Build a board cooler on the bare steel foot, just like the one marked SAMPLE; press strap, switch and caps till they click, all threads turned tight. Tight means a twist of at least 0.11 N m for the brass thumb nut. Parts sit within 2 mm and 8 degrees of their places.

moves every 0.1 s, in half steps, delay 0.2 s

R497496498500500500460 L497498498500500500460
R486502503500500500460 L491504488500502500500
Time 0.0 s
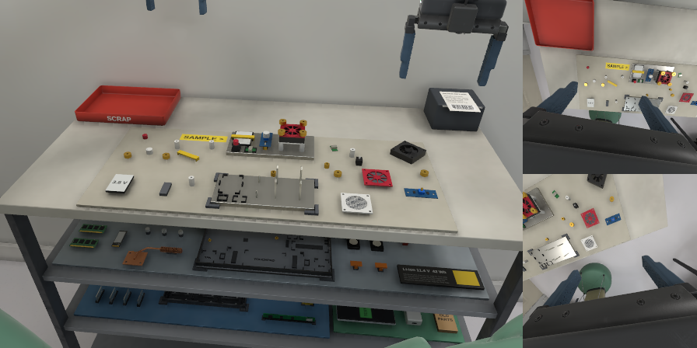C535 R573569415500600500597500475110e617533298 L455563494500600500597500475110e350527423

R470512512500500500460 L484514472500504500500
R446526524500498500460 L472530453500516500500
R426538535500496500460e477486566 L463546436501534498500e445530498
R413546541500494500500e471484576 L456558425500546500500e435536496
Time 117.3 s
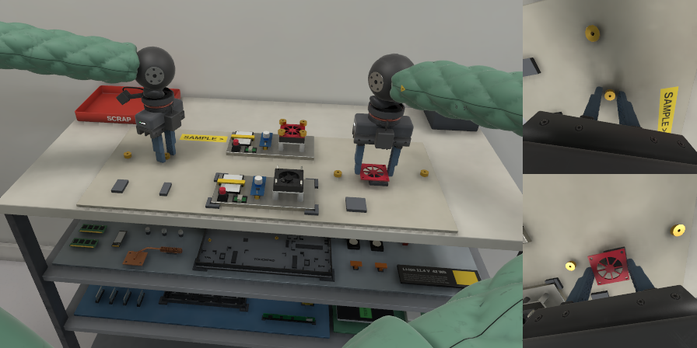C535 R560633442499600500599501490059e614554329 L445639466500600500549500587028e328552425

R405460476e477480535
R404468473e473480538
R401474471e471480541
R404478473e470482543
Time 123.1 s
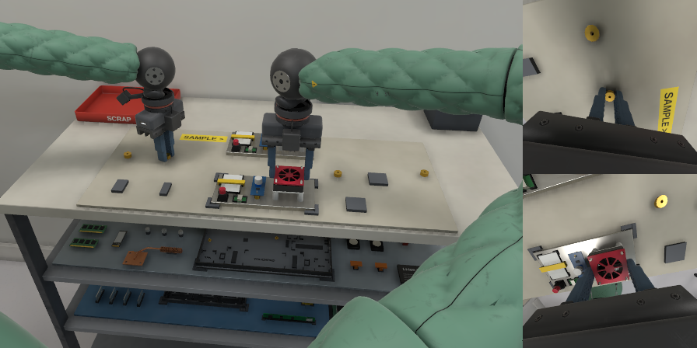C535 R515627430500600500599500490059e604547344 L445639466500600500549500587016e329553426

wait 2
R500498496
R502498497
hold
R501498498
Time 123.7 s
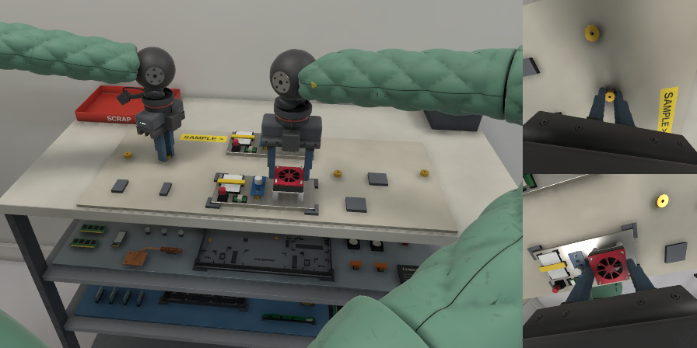C535 R515628430500600500600500490059e604547344 L445639466500600500549500587016e328552426

hold
R500498500
hold
hold
hold
R499500497
R499502497
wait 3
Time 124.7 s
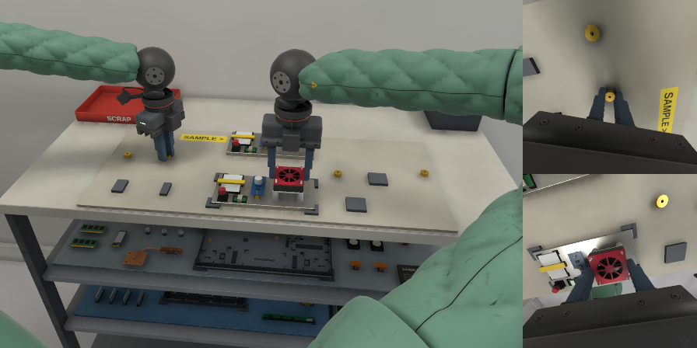C535 R515628430500600500600500490059e604547344 L445639466500600500549500587016e329552426

R499502497500500500510
R499502497500500500507e494502510
hold
hold
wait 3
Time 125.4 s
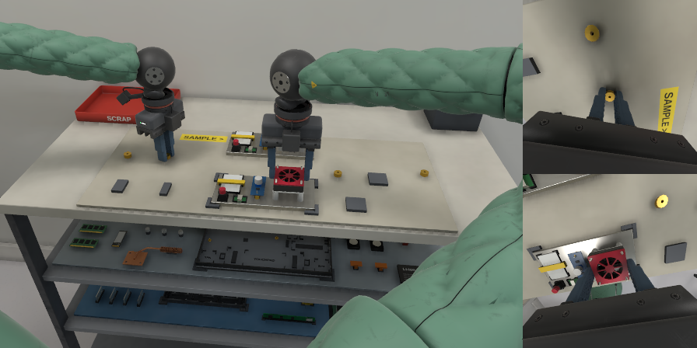C535 R515628430500600500600500490059e603546344 L445639466500600500549500587016e329552426

hold
R499488497 L503486495
R498470499 L512470491e520488505
R506456501 L536454482
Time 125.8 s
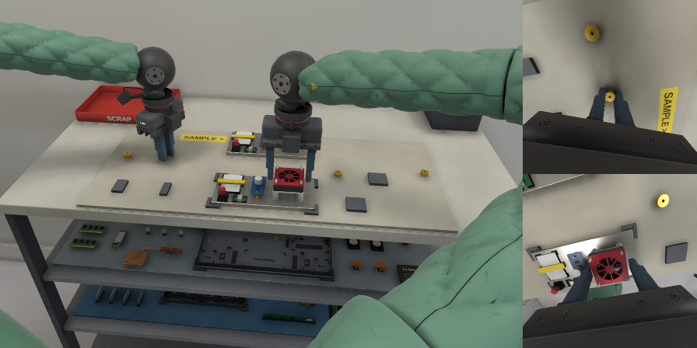C535 R515628430500600500600500490066e604546344 L445639466500600500549500587016e329552426

R521452503 L564446471
R547458511500504500500 L584448461
R572466520500506500500e514502476 L593456457e584478520
R591474524500508500500e519508472 L598462456e592478517
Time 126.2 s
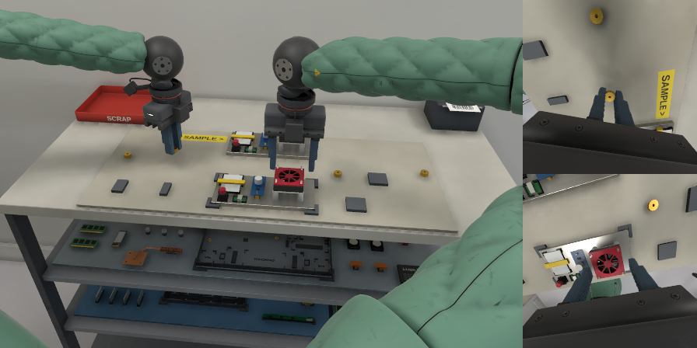C535 R517621431500600500599500490066e604544341 L452631463500600500549500587016e334548427

R595480524500508500500e520514475 L597464455e593484516
R599486526500508500500e517516480 L598468453e596490515
R596492527500508500500e514516485 L598472453e597492513
R594496526501508498500e511518490 L597476455e599496510
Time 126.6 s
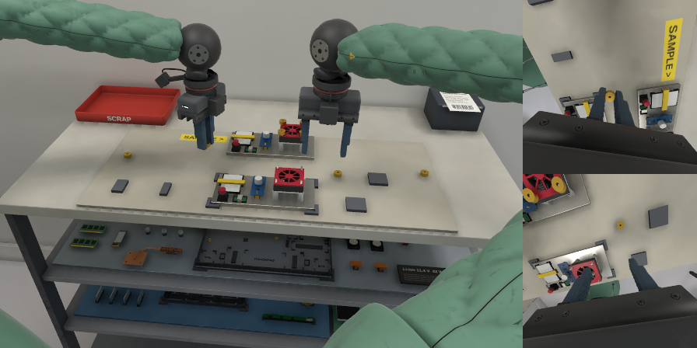C535 R534616436499600500599501485066e609545334 L473623454500600500549500587016e351542429

R596502527501508498500e509520493 L600480453e603498507
R588510524501508498500e507522500 L591488456e596506506
R576516522501506498500e504522505 L583496458e590510505
R554520516501504498500e501520510 L565506469e574516504
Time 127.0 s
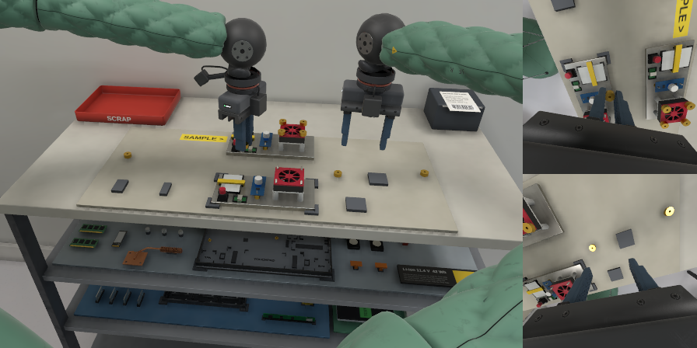C535 R555616441499600500598501479066e612547328 L494618444500600500549500587016e371538430

R528520507 L537516480e551520505
R511512502 L515516490
R501504498 L502514497
R498498499 L498508499
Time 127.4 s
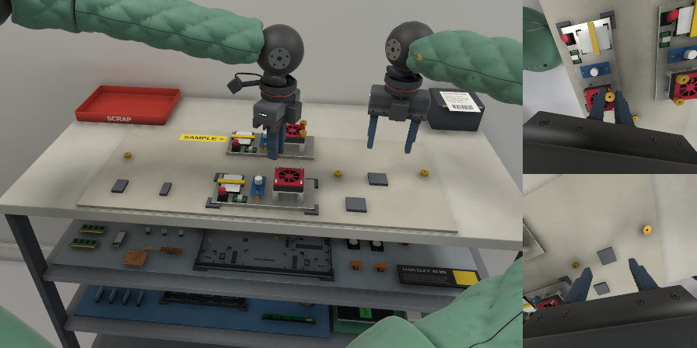C535 R568620445499600500597501476066e614550327 L509620438500600500549500587016e384538430

L498506499500502500500
hold
hold
hold
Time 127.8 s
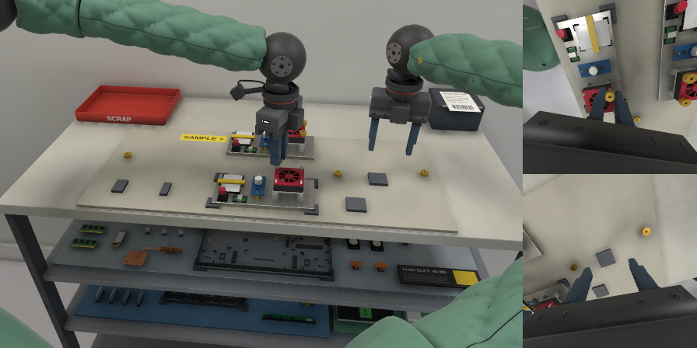C535 R569621445500600500597500476066e614551327 L509623437500600500550500587016e385540431

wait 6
L497498498
R497494498
hold
L497496498
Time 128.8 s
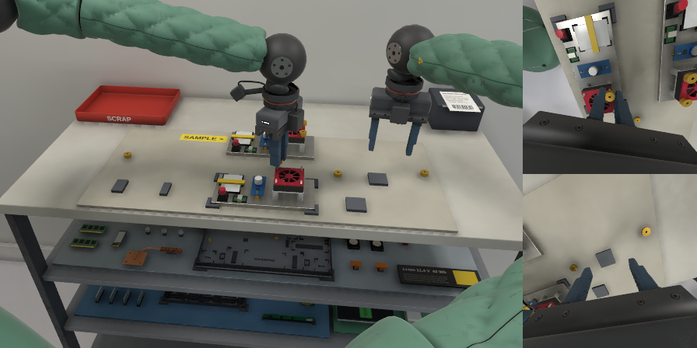C535 R569621445500600500597500476066e614551327 L509623437500600500550500587016e385540431

hold
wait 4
L497502498
L496506500
L497508501
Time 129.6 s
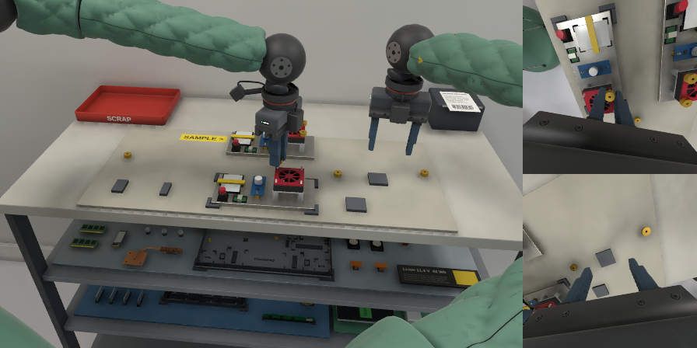C535 R569621445500600500597500476066e614551327 L509623437500600500550500587016e385540431

L498506499
L499504497
L498502499501506498500
L498498499501544498500
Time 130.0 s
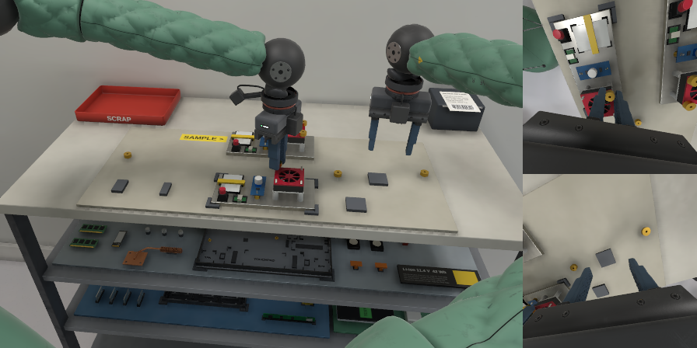C535 R569621445500600500597500476066e614551327 L509625437500600500550500587016e385541431

L498498499500584500500e506534510
L498498499500604500500
L498498499500608500500e507540511
L498498499500608500500
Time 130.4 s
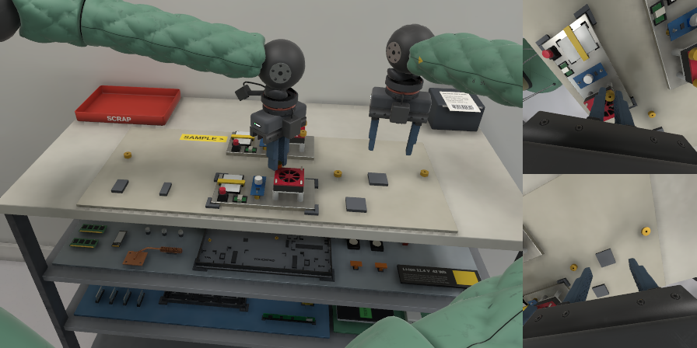C535 R569621445500600500597500476066e614551327 L509626437500600500580500560016e385544432

L498498499500608500500e508538510
L498498499500610500500
L499498497500606500500e512534507
L499498497500608500500
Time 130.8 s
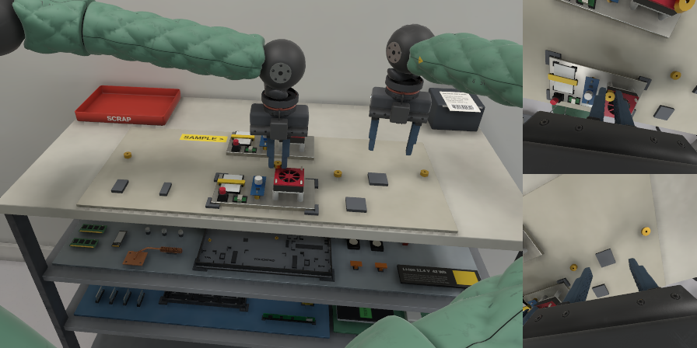C535 R569621445500600500597500476066e614551327 L509626437500600500599500484016e384550434

L499498497500608500500e510532506
L497498498500608500500
L497498498500610500500e509528505
L497498498500608500500
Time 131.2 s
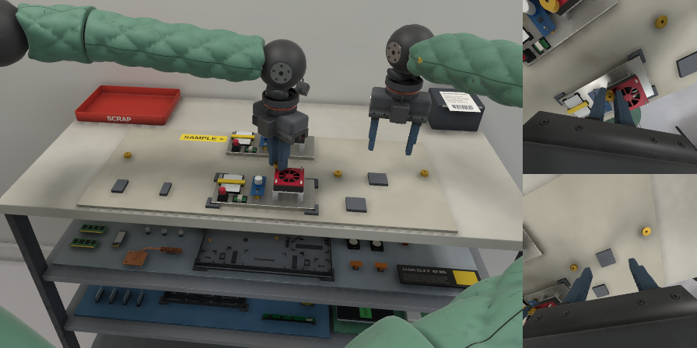C535 R568621445500600500597500476066e614551327 L509626437500600500558500419016e383555435

L497498498500610500500e509528505
L497498498500608500500
L497498498500608500500e507526504
L497498498500610500500
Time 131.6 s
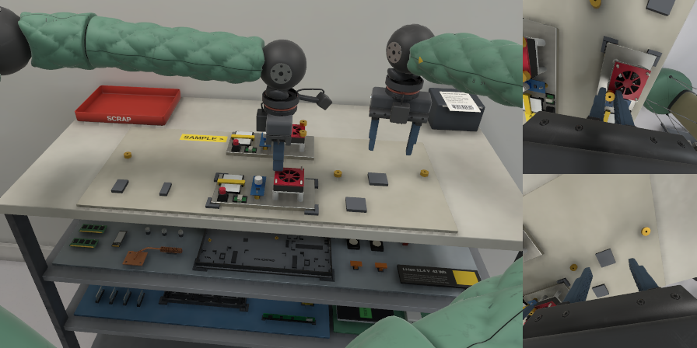C535 R569621445500600500597500476066e614551327 L509626437500600500482500402016e383559436

L497498498500606500500e510526503
L497498498500608500500
L497498498500608500500e508520502
L496498500500610500500
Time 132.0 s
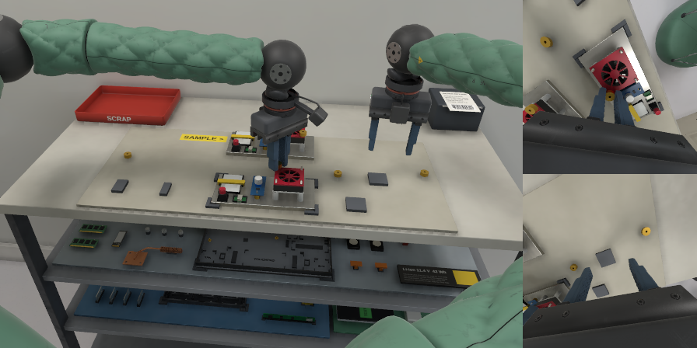C535 R569621445500600500597500476066e614551327 L509626437500600500417500444016e383563437

L496498500500608500500
L496498500500606500500e508522502
L497498501500608500500
L497498501500610500500e511518502
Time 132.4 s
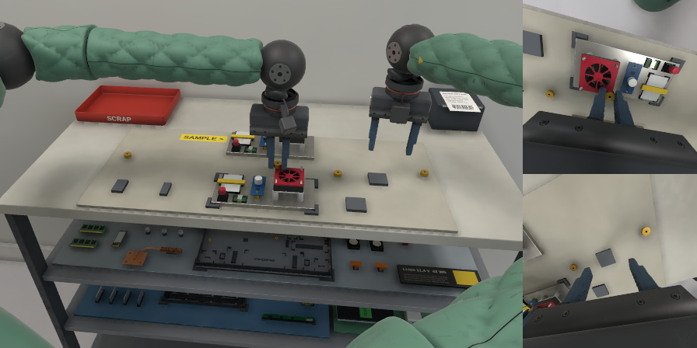C535 R569621445500600500597500476066e614551327 L509626437500600500402500520016e382567437

L497498501500608500500
L497498501500610500500e506516501
L497498501500600500500
L497498501500564500500
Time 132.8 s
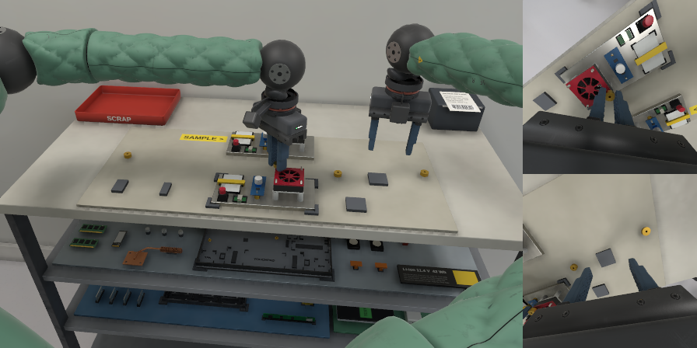C535 R568621445500600500597500476066e614551327 L509626437500600500446500584016e382569437

hold
L498498499500504500500
hold
hold
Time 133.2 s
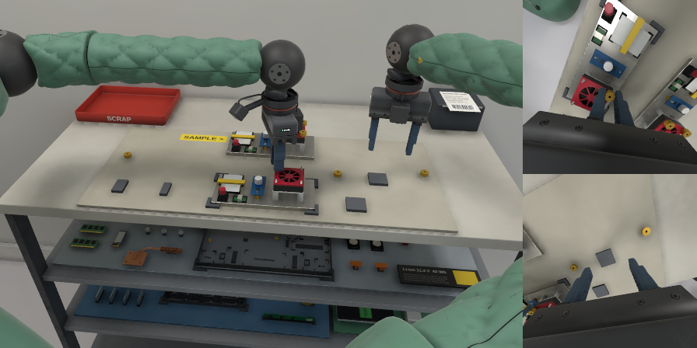C535 R569621445500600500597500476066e614551327 L509626437500600500482500598016e382570438

L498498499500498500510
L498498499500498500508
hold
hold
L498496499501494498500
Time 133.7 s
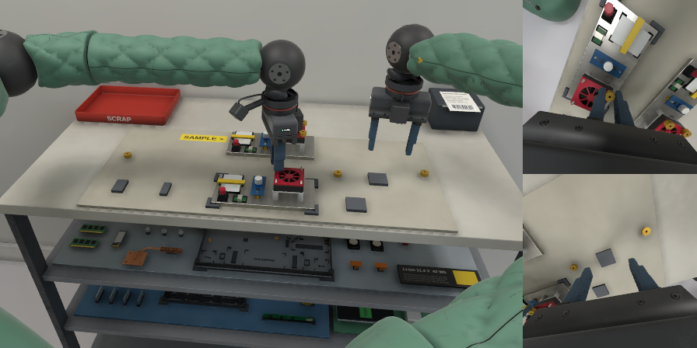C535 R569621445500600500597500476066e614551327 L509626437500600500481500598020e382570438

L497496498501454498500
L497496498500412500500e507500500
L499496497500390500500e510492499
L499496497500388500500
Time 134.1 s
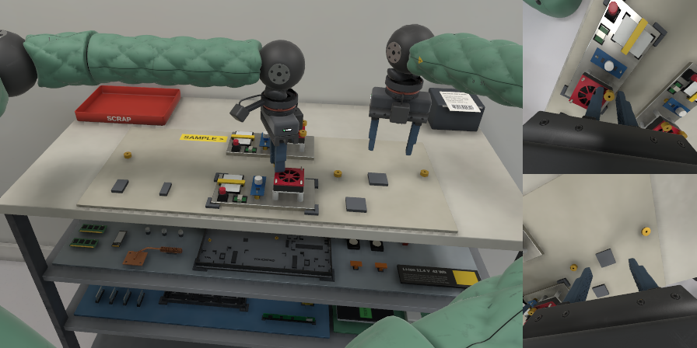C535 R569621445500600500597500476066e614551327 L509626437500600500469500595024e382570438

L498496499500384500500e510494499
L497498498500388500500
L498496499500386500500e513492498
L498498499500386500500
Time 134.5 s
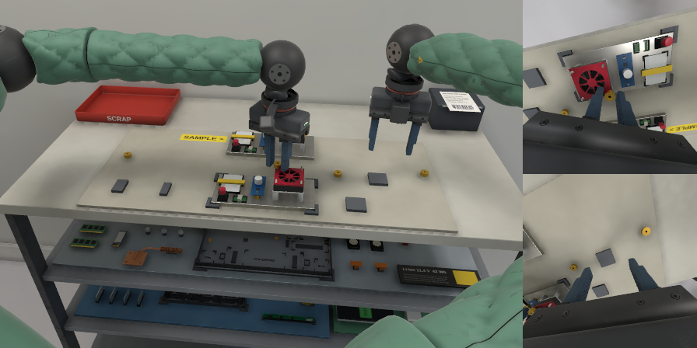C535 R569621445500600500597500476066e614551327 L509626437500600500409500542024e382567437

L498496499500386500500e510494499
L497496498500386500500
L497496498500388500500e510494499
L498496499500386500500
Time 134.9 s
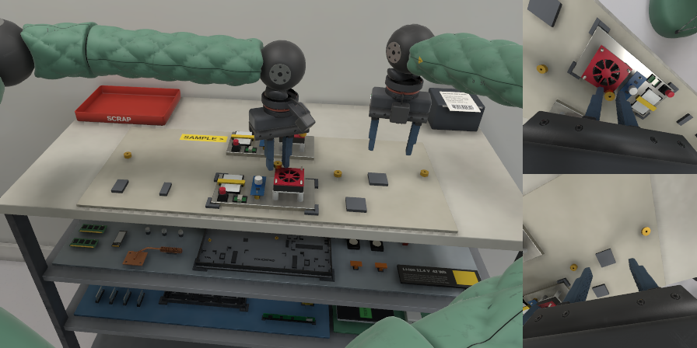C535 R569621445500600500597500476066e614551327 L509626437500600500408500460024e382564437

L498496499500388500500e515490498
L498498499500388500500
L498496499500386500500e511488497
L499496497500384500500
